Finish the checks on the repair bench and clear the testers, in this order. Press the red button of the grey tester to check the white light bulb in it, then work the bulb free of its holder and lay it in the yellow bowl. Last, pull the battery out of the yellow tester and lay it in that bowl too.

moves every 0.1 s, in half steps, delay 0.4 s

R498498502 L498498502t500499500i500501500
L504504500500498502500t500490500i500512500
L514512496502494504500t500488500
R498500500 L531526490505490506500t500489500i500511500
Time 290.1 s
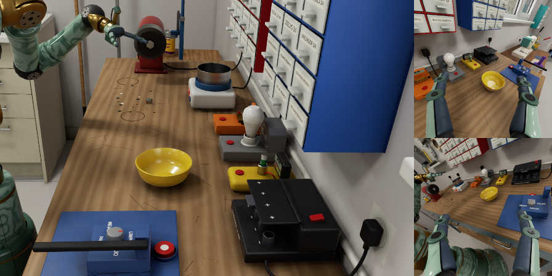C527 R406578411573528562554532422083t500451596i500549597e338606415 L458573528571523434434493426083t500550596i500451597e377601556

L549540486505484509500t500492499i500510499
L562552483508480515500t500494500i500511500
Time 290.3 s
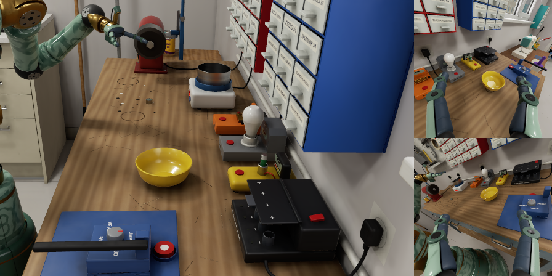C527 R406578411573528562554532422083t500451596i500549597e338606415 L458573528572523434434493425083t500547597i500454597e377601556

L570558480510476517500t500495500i500511500
L574562477510476515500t500495500i500512500
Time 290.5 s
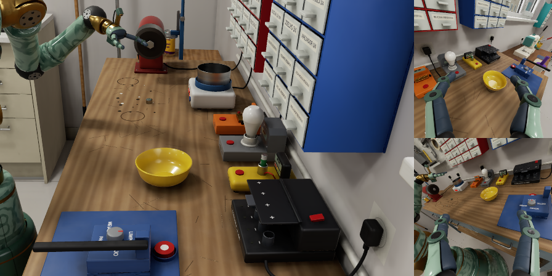C527 R406578411573528562554532422083t500451596i500549597e338606415 L460575528573525436436493424067t500540597i500461597e378601557

L574562477510476515500t500494500i500512500
L574562479510474517500t500493500i500512500
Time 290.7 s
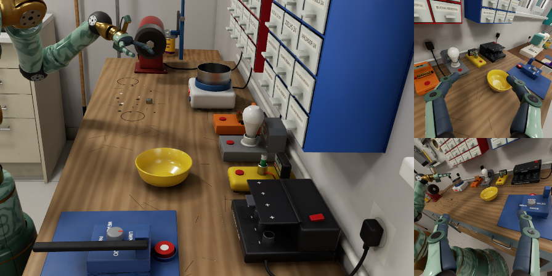C527 R406578411573528562554532422083t500450596i500549597e337606415 L469582525576532444443491418055t500534596i500468597e384603557

L574560479510474517500t500492500i500512500
L574560479510476517500t500491500i500511500
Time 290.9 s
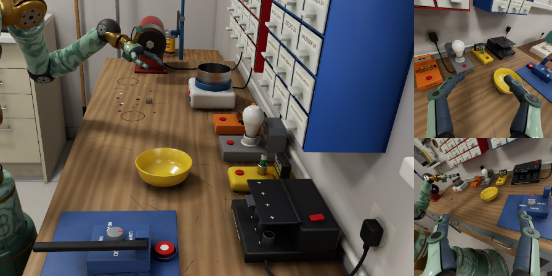C527 R406578411573528562554532422083t500450596i500549597e337606415 L475587524578537450450491414049t500532597i500473597e387604556

L574562479510476517500t500488500i500506500
L574560477510476515500t500488500i500504500
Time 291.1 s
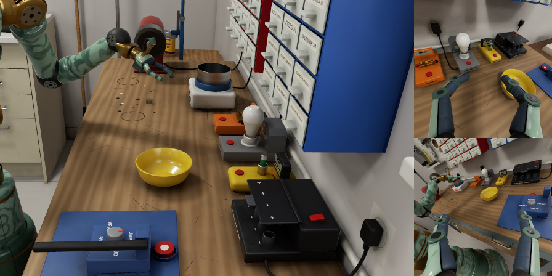C527 R406578411573528562554532422083t500450596i500549597e337606415 L486596521580545461461491408035t500527597i500481597e398607551

L574560477510476515500t500495500i500504499
L570558480510476515500t500491496i500517492
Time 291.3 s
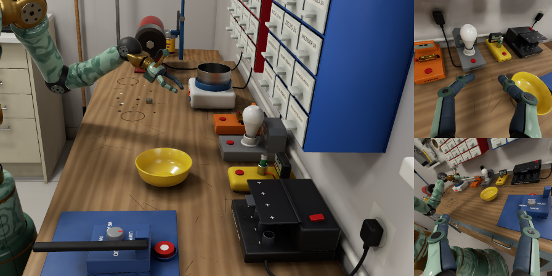C527 R406578411573528562554532422083t500450596i500549597e337606415 L494603519580552470470492405024t500522597i500488597e405609546

L564554481510478515500t500496500i500501500
L551542484507482511500t500490496i500511494
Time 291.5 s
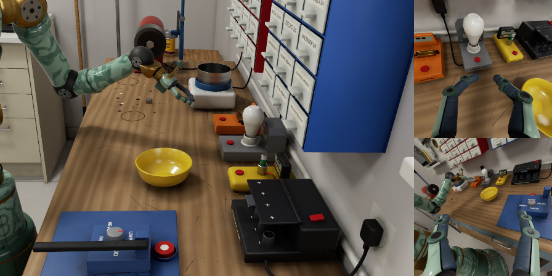C527 R406578411573528562554532422083t500450596i500549597e337606415 L503610516579557480479494402013t500515597i500490597e412610540

L533528490505488507500t500484492i500518487
L516514496t500501501i500494502
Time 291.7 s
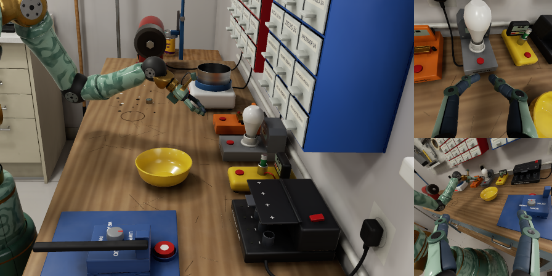C527 R406578411573528562554532422083t500450596i500549597e337606415 L511617514577563489489497401006t500512596i500495596e419609533

L504504500500498502500
Li500492503
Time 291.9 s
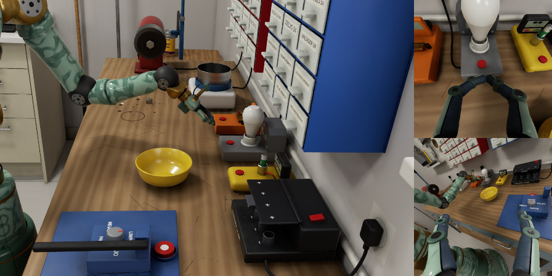C527 R406578411573528562554532422083t500450596i500549597e337606415 L516621513575566495494499400000t500509595i500498595e423609530

hold
Li500498501
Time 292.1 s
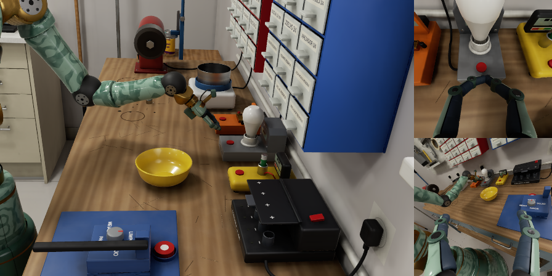C527 R406578411573528562554532422083t500450596i500549597e337606415 L520624512573568499498500400000t500506595i500500594e427607525

hold
hold
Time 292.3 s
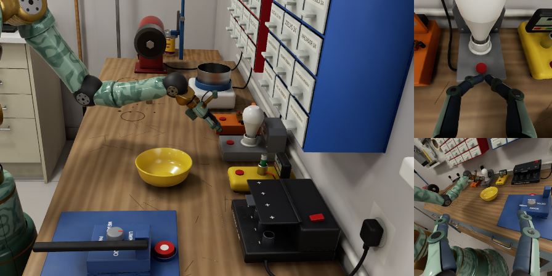C527 R406578411573528562554532422083t500450596i500549597e337606415 L520624512573568499499500400002t500508596i500495596e428607525

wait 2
L496496502
hold
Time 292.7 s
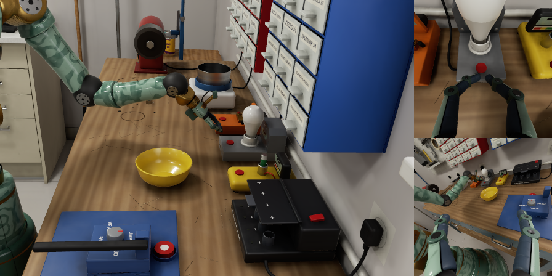C527 R406578411573528562554532422083t500450596i500549597e337606415 L520624512573568499499500400006t500508596i500492597e428607525

hold
L498498502
L506504503
L514512502
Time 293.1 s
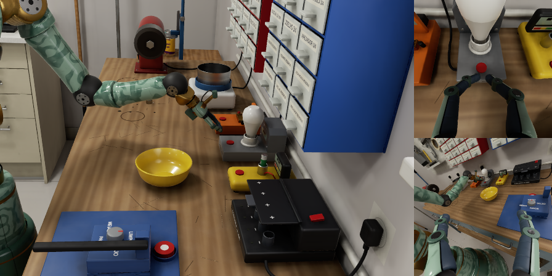C527 R406578411573528562554532422083t500450596i500549597e337606415 L520624512573568499499500400006t500508596i500492597e427607525

L525520503
L529526505
L523526503
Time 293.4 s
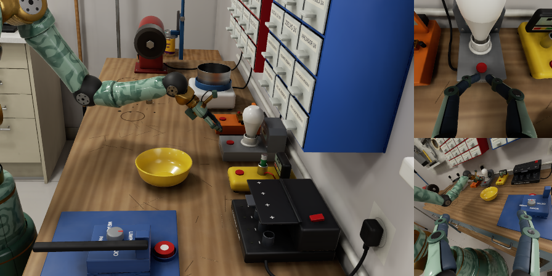C527 R406578411573528562554532422083t500450596i500549597e337606415 L520624512573568499499500400006t500508596i500492597e428607525

L512522503
L504516502
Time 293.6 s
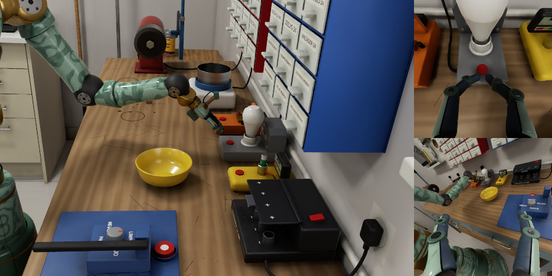C527 R406578411573528562554532422083t500450596i500549597e337606415 L522626512573568499499500400006t500508596i500492597e430605524

L500512500
L498508500
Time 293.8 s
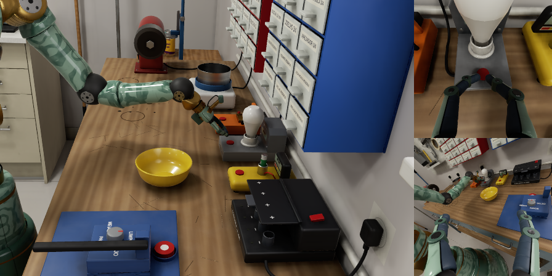C527 R406578411573528562554532422083t500450596i500549597e337606415 L525629513573568499499500400006t500508596i500492597e431605524

L498506500
hold
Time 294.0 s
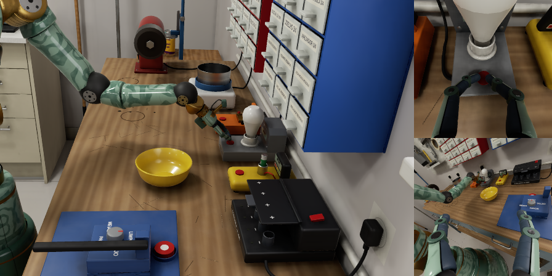C527 R406578411573528562554532422083t500450596i500549597e337606415 L527632513573568499499500400006t500508596i500492597e433604523

Li500501500
hold
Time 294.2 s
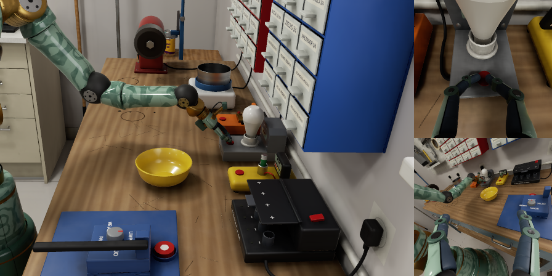C527 R406578411573528562554532422083t500450596i500549597e337606415 L527633513573568499499500400005t500508596i500492597e433604523

Lt500501501
Lt500507501i500494500
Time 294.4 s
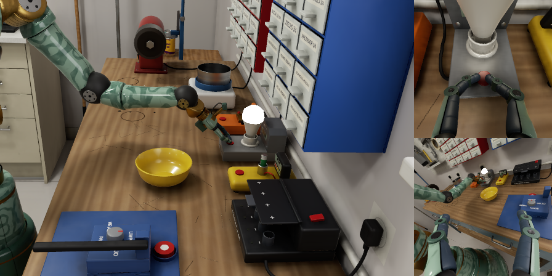C527 R406578411573528562554532422083t500450596i500549597e337606415 L527633513573568499499500400005t500508596i500492597e433604523

L498494500500500500500t500522500i500480499
L496486500500500498500t500539498i500464497
L496472502499500494500t500538496i500468498
L496456502499500492500t500519498i500480499
L500450502499500492500t500503500
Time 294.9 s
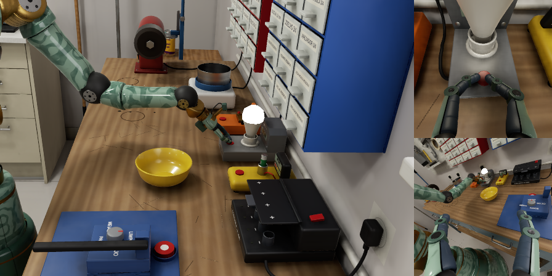C527 R406578411573528562554532422083t500450596i500549597e337606415 L527633513573568499499500400009t500510596i500490597e433604523

L508448503499500492500t500496502
L519450504501500492500i500500501
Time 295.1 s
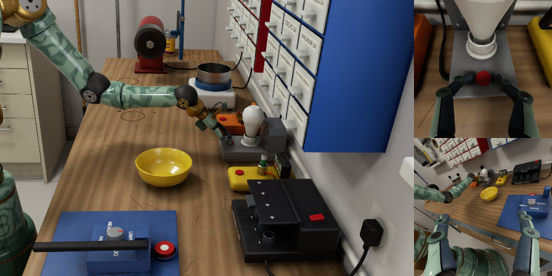C527 R406578411573528562554532422083t500450596i500549597e337606415 L527632513574568499499500400040t500527597i500476597e433604523

L529454505501500492500
L537464506499500492500
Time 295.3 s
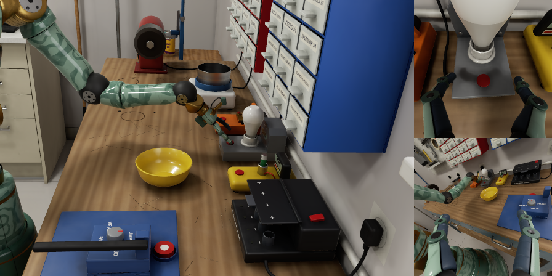C527 R406578411573528562554532422083t500450596i500549597e337606415 L527628513576565499499500400079t500548594i500458596e432604523

L539476506
L536490502500500498500
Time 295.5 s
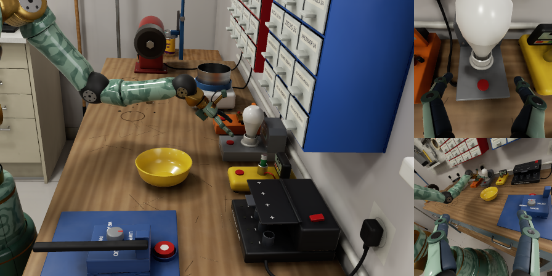C527 R406578411573528562554532422083t500450596i500549597e337606415 L528622513577563499499500400078t500545596i500456596e433604524

L532498500
L524500499
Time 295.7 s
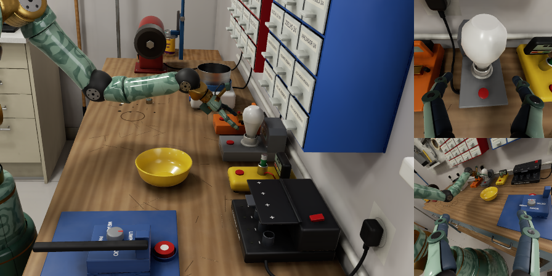C527 R406578411573528562554532422083t500450596i500549597e337606415 L531617514579561499499500400077t500544596i500456597e435602523

L514500500
L506500501
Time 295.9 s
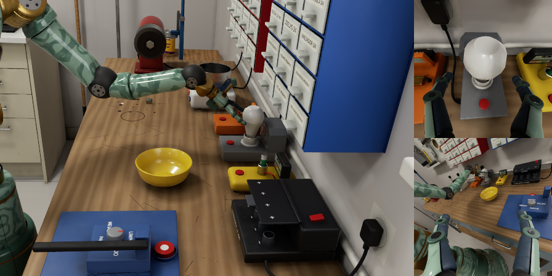C527 R406578411573528562554532422083t500450596i500549597e337606415 L536615514580559499499500400077t500544596i500456597e439599523

hold
L496498500
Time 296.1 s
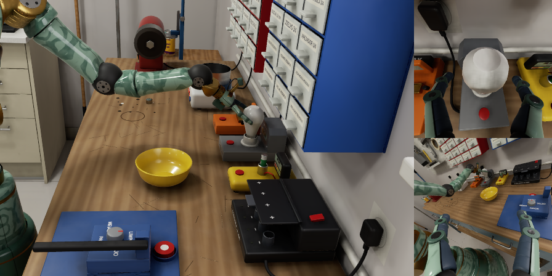C527 R406578411573528562554532422083t500450596i500549597e337606415 L541615514581559499499500400076t500544596i500456597e444594521

hold
hold
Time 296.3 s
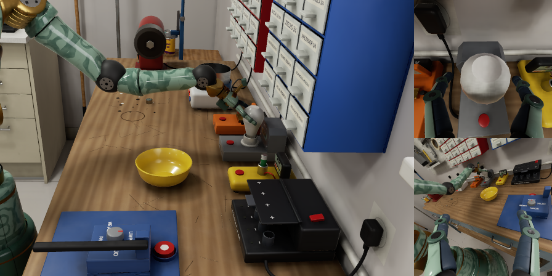C527 R406578411573528562554532422083t500450596i500549597e337606415 L542615514581559499499500400076t500544596i500456597e444593521

hold
Lt500488500i500511500
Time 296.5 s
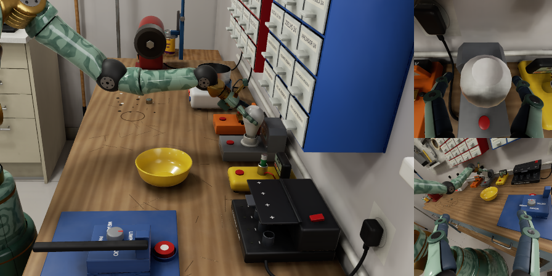C527 R406578411573528562554532422083t500450596i500549597e337606415 L542615514581559499499500400076t500544596i500456597e445593521

hold
Lt500490500i500511500
Lt500494500i500510500
Lt500500501i500500499
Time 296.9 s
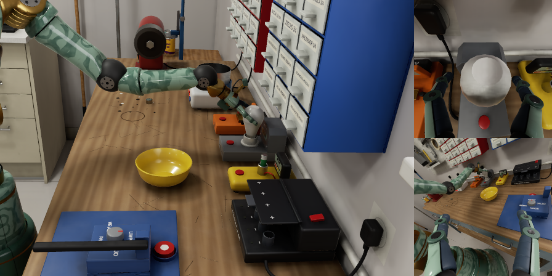C527 R406578411573528562554532422083t500450596i500549597e337606415 L542615514581559499499500400072t500542596i500458597e444593521

Li500510500
Lt500492501i500519498
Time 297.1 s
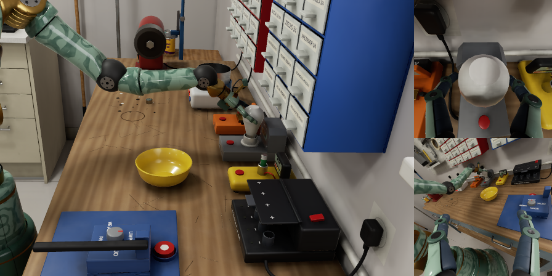C527 R406578411573528562554532422083t500450596i500549597e337606415 L542615514581559499499500400056t500533596i500466597e444593521

Lt500486499i500527495
L498496500t500485499i500522496
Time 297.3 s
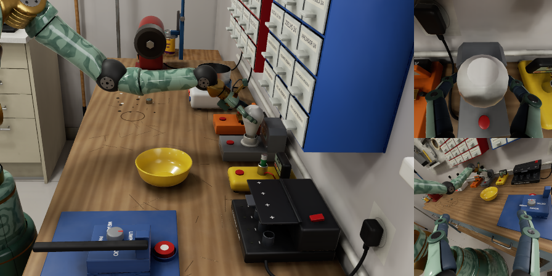C527 R406578411573528562554532422083t500450596i500549597e337606415 L542615514581559499499500400055t500533597i500467597e444593521

L498490500t500479496i500526492
L496482500i500527493
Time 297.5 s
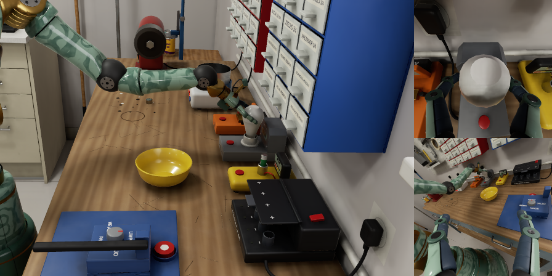C527 R406578411573528562554532422083t500450596i500549597e337606415 L542615514581559499499500400052t500534597i500471597e444593521

L496474500
L488470499t500483497i500528492e499500510
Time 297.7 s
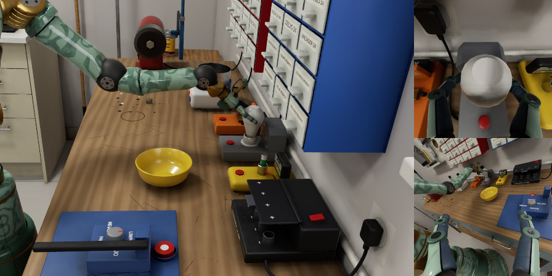C527 R406578411573528562554532422083t500450596i500549597e337606415 L542615514581559499499500400051t500534597i500471597e445593520

L474468499500502504500
L455474497503504510500
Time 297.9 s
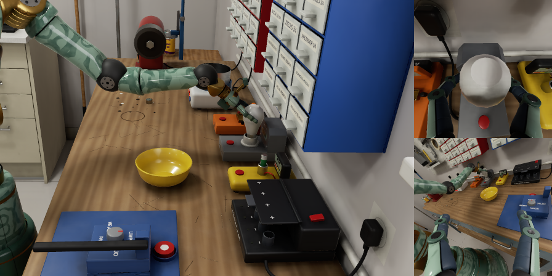C527 R406578411573528562554532422083t500450596i500549597e337606415 L542614514581559499499500400050t500532597i500471597e445593520

L437480491504506516500
L431486482504508520500
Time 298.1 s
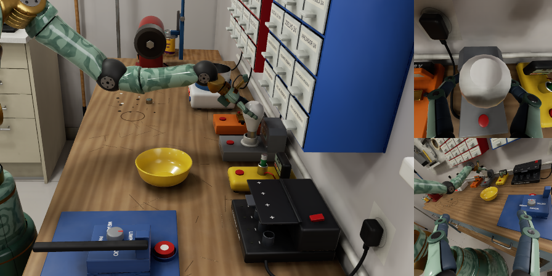C527 R406578411573528562554532422083t500450596i500549597e337606415 L542610514581559499499500400050t500531596i500471597e444593522

L436492471507510525500
L443496462507512529500
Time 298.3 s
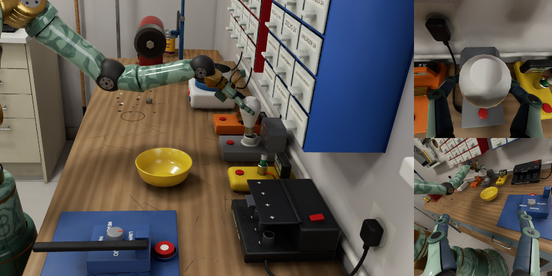C527 R406578411573528562554532422083t500450596i500549597e337606415 L539608514579561498498500400050t500532596i500471597e443594523

R498498500 L451496457508514531500
L455496455508514533500
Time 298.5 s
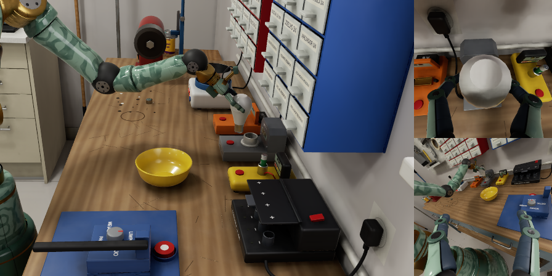C527 R406578411573528562554532422083t500450596i500549597e337606415 L531607512575566497495502400050t500532596i500471597e441597524

L455498455508514535500
L454498453506514534500
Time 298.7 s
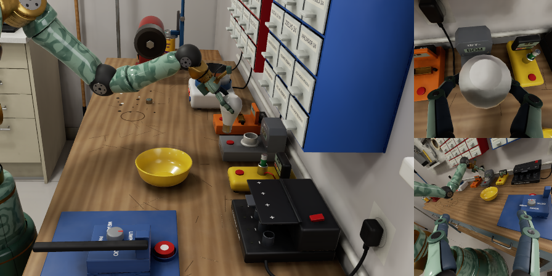C527 R406578411573528562554532422083t500450596i500549597e337606415 L523606507565576496489504401050t500532596i500471597e439598524

L456498453508514533500
L457498455508514533500
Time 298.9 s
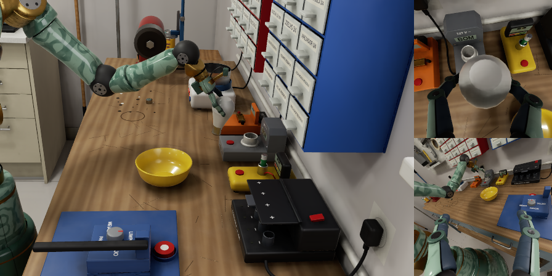C527 R406578411573528562554532422083t500450596i500549597e337606415 L519606502555583495483505402050t500532596i500471597e440597522

L455498455508514533500
L452504451508512531500
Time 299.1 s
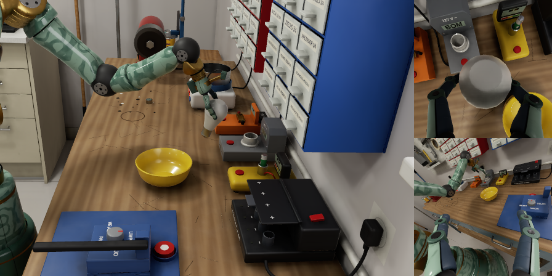C527 R406578411573528562554532422083t500450596i500549597e337606415 L515606498546589495479505402050t500532596i500471597e441597520

L452510447505512530500e510486481
L447518446505510526500e513486505
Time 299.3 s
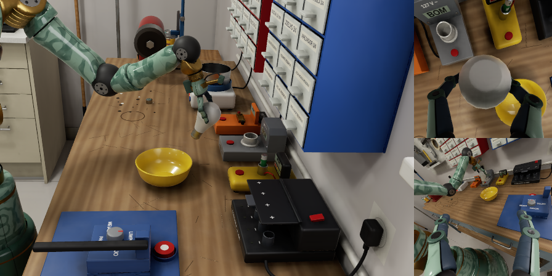C527 R406578411573528562554532422083t500450596i500549597e337606415 L509607492531595495472505404051t500533596i500471597e443594515

L446526450505508522500e509492505
L455526457504506516500e502498496
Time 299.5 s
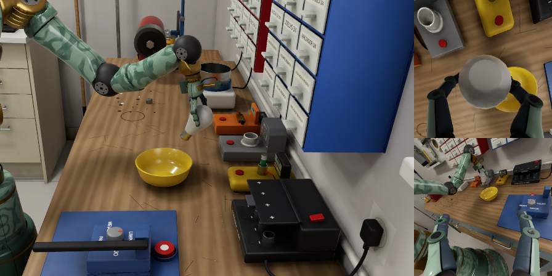C527 R406578411573528562554532422083t500450596i500549597e337606415 L505607488522598496467504406051t500533596i500471597e444594513

L468518467503504510500e499500490
L480510482e499500492
